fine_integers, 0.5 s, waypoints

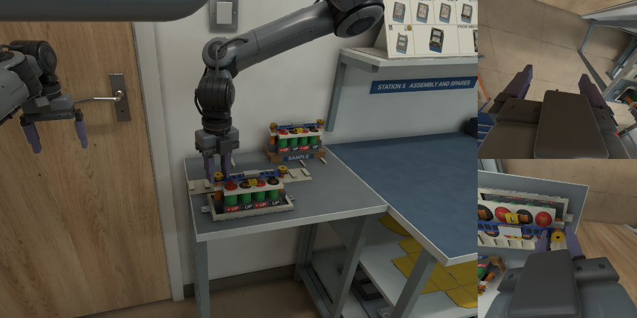R 274 -220 112, 0 0 -100, -23 97 0, 33. L 419 146 174, 0 0 -100, 0 -100 0, 94. Base. Camera -325 -77 507, 83 -27 -49, -30 -95 2
27418,-21979,11248,3694,-31165,28,3274,41859,14600,17382,-31413,3,-7,9400,0,0,0

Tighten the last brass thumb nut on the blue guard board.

27372,-21993,11275,20158,-24073,86,3273,41845,14600,17369,-31414,2,-2,9400,-16,-21,0
